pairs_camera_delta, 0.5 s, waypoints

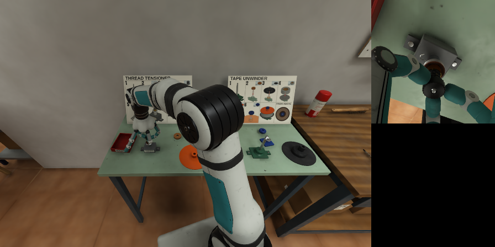R -192 78 757, 0 75 66, 90 29 -33, 22, tips 0 -18 133, 111 -36 131, 12 16 133, -11 15 133, -111 -36 131. Base. Head -17 41. Camera 645, 0 -75 -66

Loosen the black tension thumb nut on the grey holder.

position x=+0 y=+1 z=+0 rotation rx=+0.2 ry=-17.7 rz=-15.7 grip=-16 thumb thumb_x=+0 thumb_y=+4 thumb_z=-3 index index_x=-9 index_y=+3 index_z=+8 middle middle_x=-2 middle_y=-3 middle_z=-3 ring ring_x=+2 ring_y=-4 ring_z=-3 little little_x=+9 little_y=+3 little_z=+8
